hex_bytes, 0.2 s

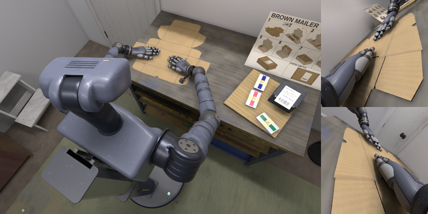R 11 967 709, -26 93 25, -54 -35 77, 30, tips 55 104 74, 27 143 98, 4 155 101, -18 146 96, -39 122 86. L -196 966 824, 35 94 -1, -92 35 -16, 30, tips 55 -104 74, 27 -144 97, 4 -154 101, -18 -146 96, -40 -121 87. Base. Camera 1722, -10 90 42, 99 11 0

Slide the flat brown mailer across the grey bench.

8D96C47AB805801826B2A8008008008038067F48008008007FF7F980E80080080096982782580C80981DB0A8008008008008008008008008008008008008057F67F0800800800
